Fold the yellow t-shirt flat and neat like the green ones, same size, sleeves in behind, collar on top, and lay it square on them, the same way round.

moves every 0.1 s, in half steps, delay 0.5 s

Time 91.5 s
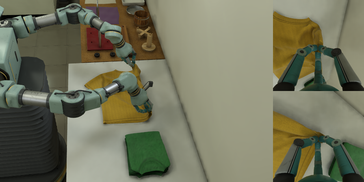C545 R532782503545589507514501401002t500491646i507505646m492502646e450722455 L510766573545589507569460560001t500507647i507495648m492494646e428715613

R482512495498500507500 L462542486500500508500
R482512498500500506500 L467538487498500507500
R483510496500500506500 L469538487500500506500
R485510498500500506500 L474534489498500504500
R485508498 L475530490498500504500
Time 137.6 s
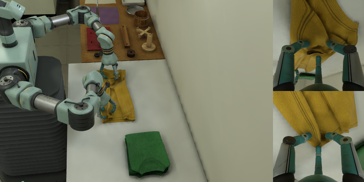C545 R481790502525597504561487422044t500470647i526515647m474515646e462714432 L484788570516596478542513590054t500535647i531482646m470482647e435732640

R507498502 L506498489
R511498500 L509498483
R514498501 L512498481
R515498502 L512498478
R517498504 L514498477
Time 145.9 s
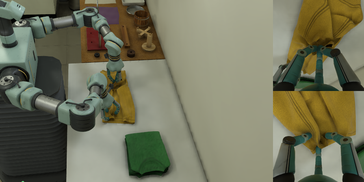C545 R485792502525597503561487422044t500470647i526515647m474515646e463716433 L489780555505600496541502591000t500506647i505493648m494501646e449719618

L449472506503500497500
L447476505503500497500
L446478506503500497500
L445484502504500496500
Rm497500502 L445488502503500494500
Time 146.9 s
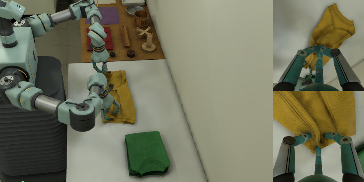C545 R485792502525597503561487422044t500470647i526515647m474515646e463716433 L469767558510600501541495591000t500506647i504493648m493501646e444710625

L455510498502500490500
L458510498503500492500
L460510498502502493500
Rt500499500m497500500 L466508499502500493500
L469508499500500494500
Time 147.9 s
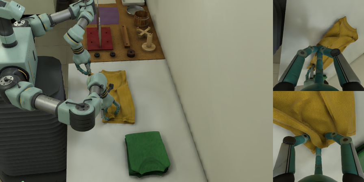C545 R485792502525597503561487422043t500470647i526515647m474515647e463716433 L449771558525597504539486591000t500506647i504493648m493501646e445711624

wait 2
L504494502500496503500
L510490502497490506500
Rt500501501 L517488504497486508500
L518488505495484510500
Rm497500501 L522486504497482511500
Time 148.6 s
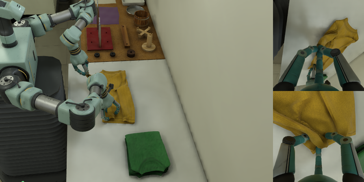C545 R485792502525597503561487422044t500470646i526515647m474515646e463716433 L448772557526596504539486591000t500506647i504493648m493501646e445711623

L525484504495478513500
L528484504495478513500
Rt500499499 L529486505494476514500
Rm497499501 L531486507495476515500
L532488506495474515500
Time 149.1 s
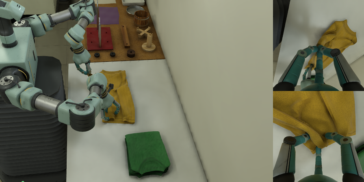C545 R485792503525597503561487422043t500471647i526515647m474515646e463716433 L451770558520598504531490595000t500506647i504493648m493501646e444712625

L535488506495474515500
L535492506495474515500
L537494507497474514500
L537498507498472515500
Rm497500501 L538500506501472516500
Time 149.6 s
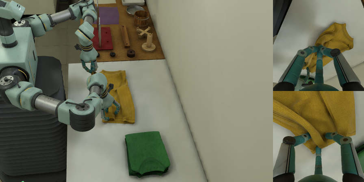C545 R485792502525597503561487422044t500470646i526515647m474515647e463716433 L458767559507600502513497599000t500506647i504493648m493501646e443713627

L538504506501472516500
L538506506501474516500
L537510507501474516500
L534512507501474516500
Rt500500501 L532514506499474514500
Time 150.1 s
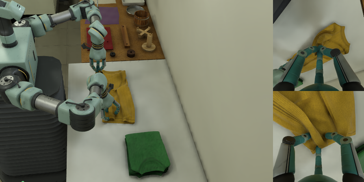C545 R485792502525597503561487422044t500470646i526515647m474515647e463716433 L466766560494600500492499600000t500506647i503493648m493501646e444714625

L529514505501478513500
L528516504501482513500
L524516502501486513500
Rm498500501 L524516502501488513500
L520514501502490511500
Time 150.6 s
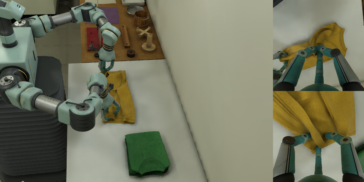C545 R485792502525597503561487422044t500470646i526515647m474515647e463716433 L475769562482598498472497596000t500506647i503493648m492501646e447716622

L518514502501490510500
L515514502502492509500
L513512502501492507500
Rt500500499 L507506502
hold
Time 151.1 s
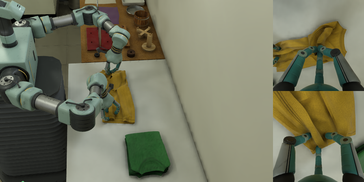C545 R485792502525597503561487422043t500470647i526515647m474515647e463716433 L481773562472596496461492592000t500506647i503493648m492501646e449718616

hold
L497498500500500500500
hold
Rt500499500
hold
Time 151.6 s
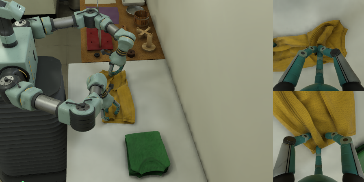C545 R485792502525597503561487422043t500470646i526515647m474515647e463716433 L483775563467594495457489590000t500506647i502493648m492501646e451719613

Rm497500501 L499500499504498499500
Rt500500501 L500502494507494499500
L502504490511492498500
L503506489514490498500
L502508487517490495500
L502510487519488494500
L502510487520488495500
L503510486520488495500
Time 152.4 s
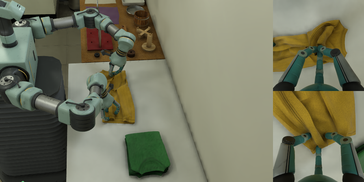C545 R485792502525597503561487422044t500470647i526515647m474515647e463716433 L484776562467594497455487588000t500506647i502493648m492501646e451719611

L505512487520488498500
L503514486518490499500
L503514489517490504500
L503514489517492504500
L503514492514492503500
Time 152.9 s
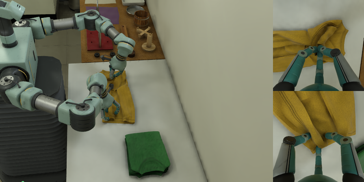C545 R485792502525597503561487422043t500470647i526515647m474515647e463716433 L485778559470595508447477582000t500506647i502493648m492501646e453718604

Rm496500501 L503514492515494502500
L502514493513494502500
L502512493513494502500
L502512496510494502500
Rt500500499 L500510497510494502500i464528455
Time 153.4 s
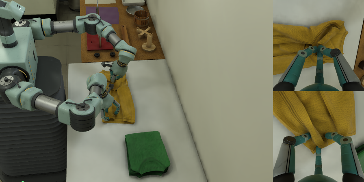C545 R485792502525597503561487422043t500470647i526515647m474515647e463716433 L486782556468593519441465573000t500506647i502493648m492501646e455719594

hold
L499500499i466528456
hold
Lt500466472i467528457
Rt500500501
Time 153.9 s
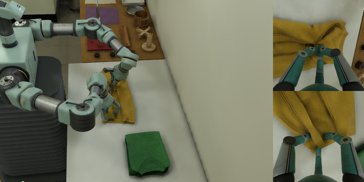C545 R485792502525597503561487422044t500470647i526515647m474515647e463716433 L487785555465590526439457566000t500505647i499493646m491503646e456720586

hold
L497498503
L496498504
hold
L496498504
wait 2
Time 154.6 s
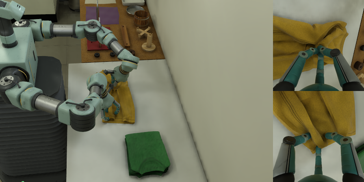C545 R485792502525597503561487422043t500470647i526515647m474515647e463716433 L487786555464589527438456565000t500504647i497492646m491504646e456720585

Lt500480482i484524472m532505470
Lt500488490i496522487m525500480
Rm496500501 Lt500491493i498522489
Rt500500499m496500500 Lt500493495i497523488m528500477
Lt500524515i532502519m493480511
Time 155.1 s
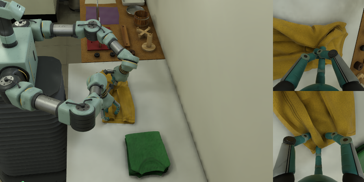C545 R485792502525597503561487422043t500470647i526515647m474515647e463716433 L487786555464589527438456565023t500486635i474496628m505517634e456720586

hold
Rm497501501
R499498501t500499501i499499500
Rt500502499i495497498m503498499 Li518504508
Rt500506499i491494497m508496498 Lt500481488i488520485m535503476
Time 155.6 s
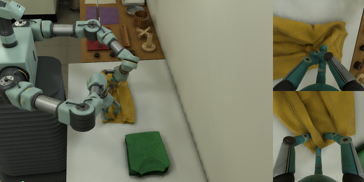C545 R485792502525597503561487422044t500470646i526515647m474515646e463716433 L487786555464589527438456565028t500481633i472495629m502518637e456720586

Rt500507498i491494496m509495497 Lt500471477i478526468m545509458
R499498501t500504500i495497499m505497499 Lt500471477i478526468
Lt500477480i482526471m539506464
Ri501501502m499501502 Lt500484485i491524479m532501472
Lt500522512i533501519m491477513
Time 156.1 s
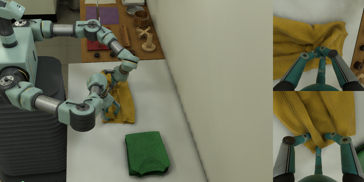C545 R485792502525597503561487422037t500472645i521512645m477513645e463716433 L487786555464589527438456565006t500497644i486495639m491512645e456720585

hold
Lt500523513m493478511
Ri501500500m499500500 Lt500517508i526502513
Rt500500501
Ri501501501 Lm506486502
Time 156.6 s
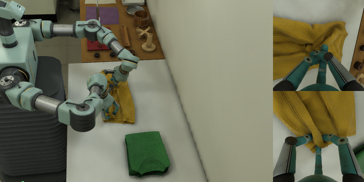C545 R485792502525597504561487422028t500476645i517510645m481511645e463716433 L487786555464589527438456565029t500481634i472497629m503520635e456720586

Rt500499501m498501501 Li517502508m506487502
Rm499500501 Lt500500501i511506505m512490499
Rt500501500 Lt500484492i493516492m528501485
Ri499499500 Lt500473481i480523476m541508467
Lt500469474i476526466m545510457
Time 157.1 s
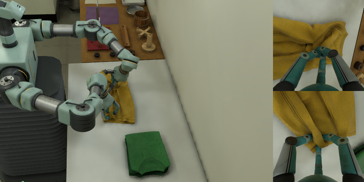C545 R485792502525597504561487422029t500476646i518510646m480511645e463716433 L487786555464589527438456565004t500499644i487495639m490511645e456720586

Lt500474477i480527468m539507463
Lt500482483i488525476m531503472
Lt500518511i530503518m491479512
Lt500524514i533502519
hold
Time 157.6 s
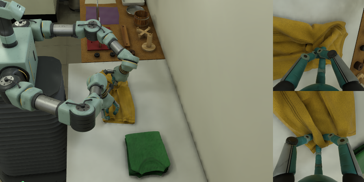C545 R485792502525597504561487422029t500477646i518511646m480512646e463716433 L487786555464589527438456565019t500488639i477494634m503517637e456720586

hold
hold
hold
Li517503508m506487502
hold
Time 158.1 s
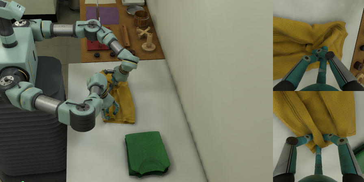C545 R485792502525597504561487422029t500477646i518510646m480512646e463716433 L487786555464589527438456565009t500495643i485494638m492513644e456720586

Li517502507
Lt500483491i492516491m530502484
Lt500472480i480524474m542509466
Lt500469474i476527466m545510457
Lt500474477i480527469m538507463
Lt500482483i489525477m530502472
Lt500488488i495523485m527500477
Lt500524514i533502519m491479513
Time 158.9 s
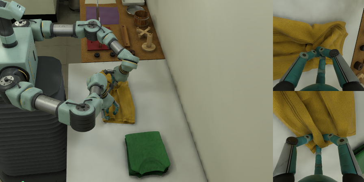C545 R485792502525597504561487422029t500477646i518510646m480512646e463716433 L487786555464589527438456565005t500497644i487494640m493511644e456720586

Li533501519
Lt500523513
Lm499480506
Li517501508m503487503
L499492501497502500500t500510503i520498508m500487502
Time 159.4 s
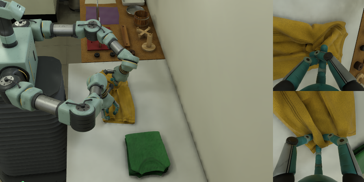C545 R485792502525597504561487422029t500477646i518510646m480512646e463716433 L487786555464589527438456565031t500480633i471496628m505520635e456720586

L499486501t500519503i528493508m492482502
L500480503494504497500t500523502i531491506m488481500
L499476501493504495500t500520500i523494502m488487499
L500474503492506494500m492491499
L500472503490506495500i506499500
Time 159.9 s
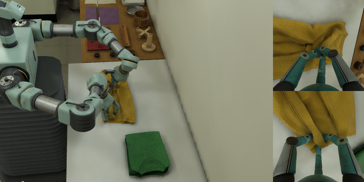C545 R485792502525597504561487422029t500477646i518510646m480512646e463716433 L487786555464589527438456565003t500500645i489494640m489510646e456720586

L498472504490510495500
L498470504489514494500m500499500
L497468508486522491500
L497468511482528489500
L494468514481530488500
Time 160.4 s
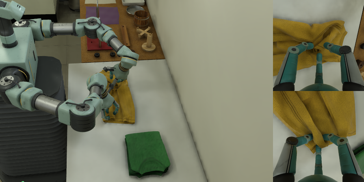C545 R485792502525597504561487422029t500477646i518510646m480512646e463716433 L488782555468591524439460569037t500527647i522487647m476488647e456717589

L494468514481530488500
L492470515482530489500
L494470517482532489500
L494472517483530491500
L494474517483528491500
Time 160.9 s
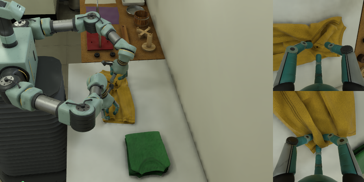C545 R485792502525597504561487422029t500477646i518510646m480512646e463716433 L488775556477595518449472581039t500528647i523486647m476487646e454713599

L494476517483524491500
L494478517486522491500
L494480514488520492500
L495482510489518494500
L495488507
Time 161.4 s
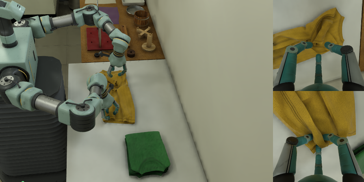C545 R485792502525597504561487422029t500477646i518510646m480512646e463716433 L488769559488599509468488594039t500528647i523486647m476487646e451711610

hold
L496498501500502500500
L497498500
hold
Lt500504500i504498500m496498500
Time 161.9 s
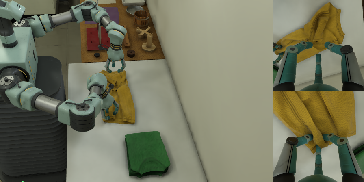C545 R485792502525597504561487422029t500477646i518510646m480512646e463716433 L487765562495600500484499599039t500528647i523486647m476487646e447710618

L496500504499506499500t500512500i511494500m489493500
L495504507497512497500t500520500i518490500m483490500
L494508511496520496500t500524500i522487500m478487500
L492510512496524496500t500526500i524486500m477486500
L492512515495526494500t500523500i521488500m479488500
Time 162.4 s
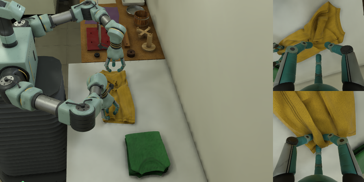C545 R485792502525597504561487422029t500477646i518510646m480512646e463716433 L487765562495600500485500599039t500528647i524486647m476486646e447710618

L491514517495528494500i513492499
L491514517495532494500
L491514517495534494500
L491514517495536494500
L491516519492536494500
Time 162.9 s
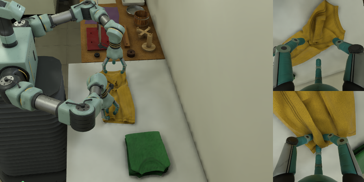C545 R485792502525597504561487422029t500477646i518510646m480512646e463716433 L486767564498600498498502600103t500560647i551470648m449470647e446712622

L491516519492536494500
L491516519493536493500
L489516518493536493500
L489516518493536493500
L491516517493536493500
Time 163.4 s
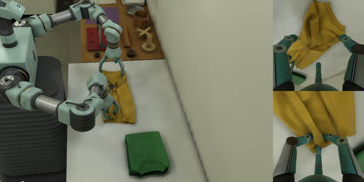C545 R485792502525597504561487422029t500477646i518510646m480512646e463716433 L485770567501600493523506597124t500570647i560465647m440465647e443715629

L491516517495536494500
L491514517495534494500
L492514515495530494500
L492512515495528494500
L494512514496526496500
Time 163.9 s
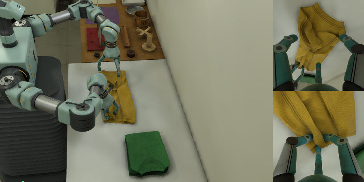C545 R485792502525597504561487422029t500477646i518510646m480512646e463716433 L483775571504599487550509586124t500570647i560465647m440465647e438719636

L494510511496524496500
L495510510496520496500
L497520506
L497532503
L497540500500502500500
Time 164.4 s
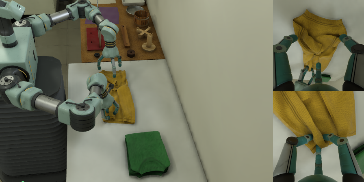C545 R485792502525597503561487422029t500477646i518510646m480512646e463716433 L482778574504598482571510570124t500570647i560465647m440465647e435721641

L497536500
L497530500
L497526500
L497520500
L497516500
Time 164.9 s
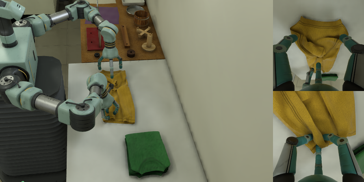C545 R485792503525597503561487422029t500477646i518510646m480512646e463716433 L482783576504598479578510562124t500570647i560465647m440465647e434725642

L500510500
L500506500
L499502501
L497500506
L498500510500502500500
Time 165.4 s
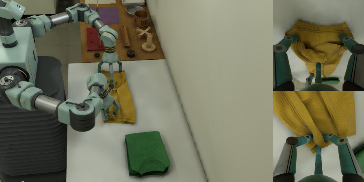C545 R485792503525597503561487422029t500477646i518510646m480512646e463716433 L481790576504598479578510561124t500570647i560465647m440465647e433729642

L498500513i501501501
L498500515499504499500i501502501
L498500515500504497500
L499500517500504497500t500500499i501503500
L499500517500504497500
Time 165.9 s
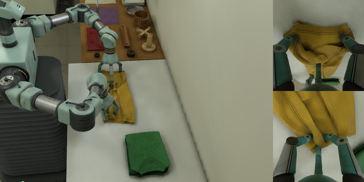C545 R485792502525597504561487422029t500477646i518510646m480512646e463716433 L481792576504598479578510561124t500570647i560464646m440465647e433730642

L498500518500504497500
L498500518500506497500i502503500
L499500517
L499500517499504499500t500500501
L498500515500504497500i503503500
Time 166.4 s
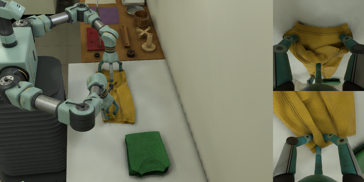C545 R485792502525597504561487422029t500477646i518510646m480512646e463716433 L481791579504598479580510559124t500570647i560464647m440465647e432729644

L497502514500504497500
L498502513500504497500
L500502511
Li503503500
hold
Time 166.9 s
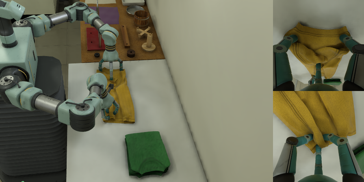C545 R485792502525597504561487422029t500477646i518510646m480512646e463716433 L482791583503598479582510557124t500570647i560465647m440465647e430729646

hold
hold
Li504503500
hold
hold
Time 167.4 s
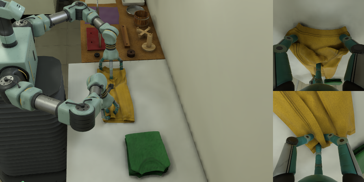C545 R485792502525597504561487422029t500477646i518510646m480512646e463716433 L482791585503598479583509555124t500570647i560465647m440465647e429729647

L497494503
L497486503
L497478500
L499472499i500500499
L497468497i498498500
L497468500
L497472500i498498500
L497478500
L499484499
hold
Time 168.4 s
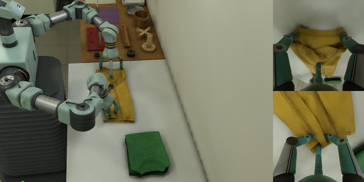C545 R485792503525597503561487422029t500477646i518510646m480512646e463716433 L482788585504598479583509555125t500570647i563467646m440465647e429726647

hold
hold
hold
hold
L499498499
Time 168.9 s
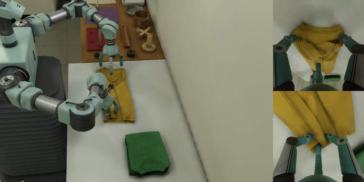C545 R485792503525597503561487422029t500477646i518510646m480512646e463716433 L481783585504598479583508555124t500570647i561465646m440465647e429724647

L499498496
hold
L499496499
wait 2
L497494497501498501500t500492499i492504500m506504499
L499490496504496502500t500488499i489506500m509505499
L500484492504494502500t500490500i489506500m510505500
L502482493506492500500t500493500i489506500m511506500
L502480490507490502500i489506500m511506500
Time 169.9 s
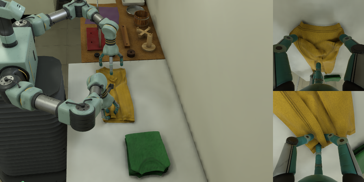C545 R485792503525597503561487422029t500477646i518510646m480512646e463716433 L482783585504598479583508555124t500570647i561465646m440465647e429724647

L502478490507488502500t500496500i490506500m510506500
L502476490507488502500t500494500i490506500m510506500
L502476490507488502500t500492500i490506500m510506500
L502476490507486502500t500491500i490506500m510506500
L502474487508486503500t500488500i490506500m510506500
